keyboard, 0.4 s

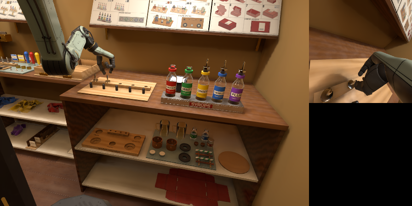R -285 333 1087, 5 100 3, 85 -6 53, 9, tips 19 36 149, 21 76 150, 8 52 90, -13 48 80. Base. Camera 439, 2 45 89, 100 -4 0

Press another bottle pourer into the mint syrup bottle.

> a2 f34 w1 x1
